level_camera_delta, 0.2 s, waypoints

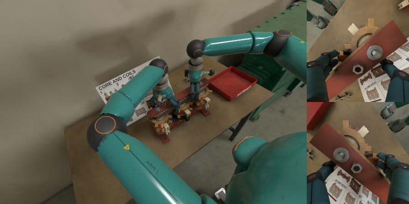R 128 556 500, 4 100 -3, -17 -2 -99, 97, tips 0 -59 146, 12 55 147, -12 55 147. L -30 557 405, 2 100 -6, -96 3 28, 98, tips 0 59 146, 12 -55 147, -12 -57 147. Base. Camera 755, -12 77 63, 99 16 0

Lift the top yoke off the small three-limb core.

R500506500500500500499t500502500i500501500m500501501 L501506499500500500494t500494500i500503500m500504500 B500500500
